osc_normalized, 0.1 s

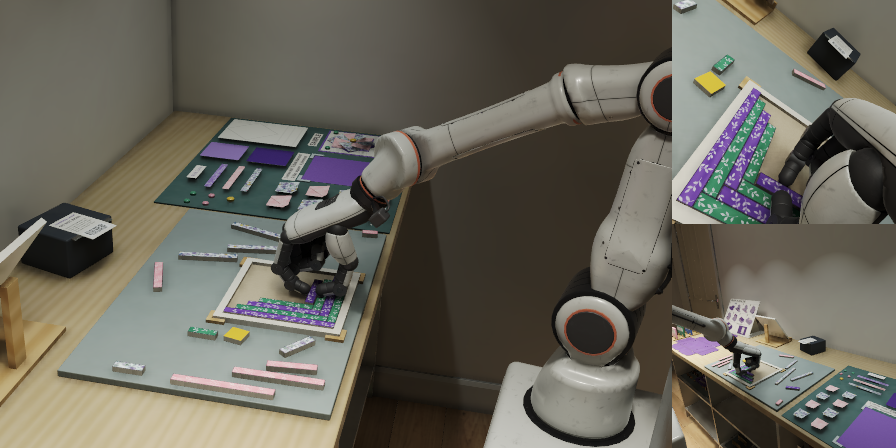R 514 -16 23, 0 -1 -100, 100 8 0, 1, tips 24 49 155, 26 79 157, 9 64 89, -15 61 79, -31 59 72. Base. Camera 101 1226 782, 26 -86 -43, -95 -32 6

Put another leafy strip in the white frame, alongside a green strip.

[-0.003, 0.000, -0.002, 0.000, 0.000, 0.000, 1.00, -0.002, -0.019, 0.005, -0.003, 0.015, 0.006, 0.000, 0.000, 0.000, 0.000, 0.000, 0.000, 0.000, 0.000, 0.000, 0.000, 0.000, 0.000]
